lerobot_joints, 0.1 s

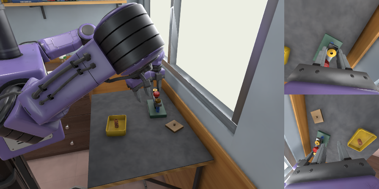R joints 134 33 53 119 86 64 143, 469 -78 180, 29 12 -95, -95 -7 -30, 38. L joints 108 2 47 52 -24 -84 -37, 628 64 101, 0 0 -100, 99 -13 0, 35. Torso joints 717. Base. Camera 143 -639 558, 43 75 -50, 86 -50 -2
{"right_j1.pos": 133.7, "right_j2.pos": 32.9, "right_j3.pos": 53.5, "right_j4.pos": 118.8, "right_j5.pos": 85.9, "right_j6.pos": 64.5, "right_j7.pos": 143.0, "right_grip.pos": 40, "left_j1.pos": 107.6, "left_j2.pos": 2.1, "left_j3.pos": 46.5, "left_j4.pos": 52.4, "left_j5.pos": -23.6, "left_j6.pos": -83.7, "left_j7.pos": -37.3, "left_grip.pos": 38, "t1.pos": 716.6, "forward.pos": 0.0, "left.pos": 0.0, "turn_left.pos": 0.0}

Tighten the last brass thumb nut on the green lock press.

{"right_j1.pos": 133.8, "right_j2.pos": 32.9, "right_j3.pos": 53.5, "right_j4.pos": 118.7, "right_j5.pos": 85.9, "right_j6.pos": 64.5, "right_j7.pos": 142.9, "right_grip.pos": 40, "left_j1.pos": 110.0, "left_j2.pos": -0.5, "left_j3.pos": 40.1, "left_j4.pos": 52.3, "left_j5.pos": -17.2, "left_j6.pos": -81.4, "left_j7.pos": -4.9, "left_grip.pos": 38, "t1.pos": 716.1, "forward.pos": 0.2, "left.pos": 0.0, "turn_left.pos": 0.0}
